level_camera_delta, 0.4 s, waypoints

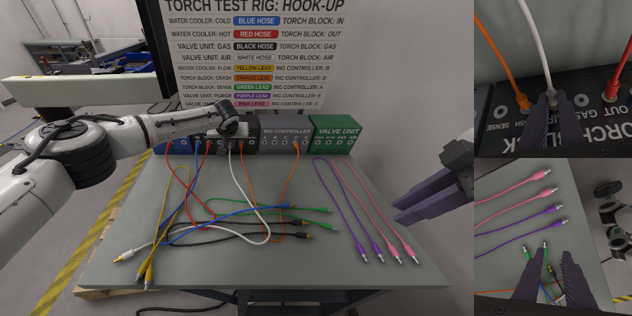R 334 308 193, -17 98 10, -51 0 -86, 27. L -28 413 569, 1 80 60, -100 0 2, 14. Base. Head -2 41. Camera 489, 0 65 76, 100 0 0

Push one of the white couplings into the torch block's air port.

R500500500 L500501499500500500486 B500500500
